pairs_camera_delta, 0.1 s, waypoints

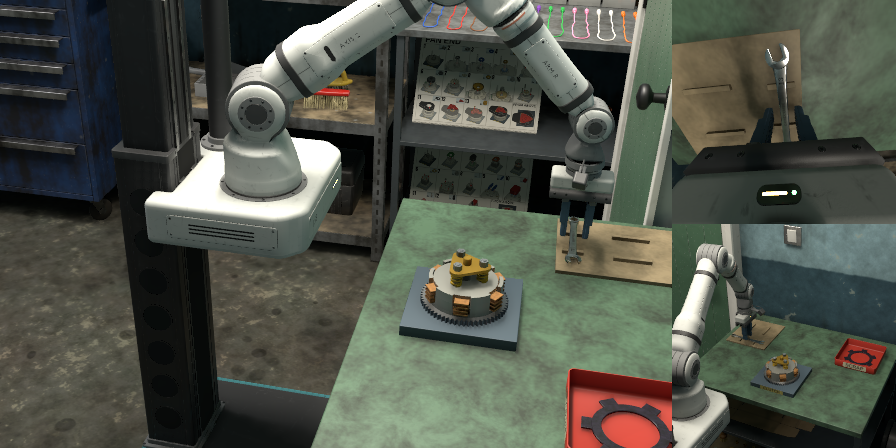R 452 11 1724, -1 87 49, -97 -12 21, 30. Base. Camera 890, 1 -87 -49

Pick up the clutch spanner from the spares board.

position x=-1 y=+13 z=+7 rotation rx=+0.0 ry=+0.4 rz=+0.6 | base forward=-1 left=+0 turn_left=+0.0
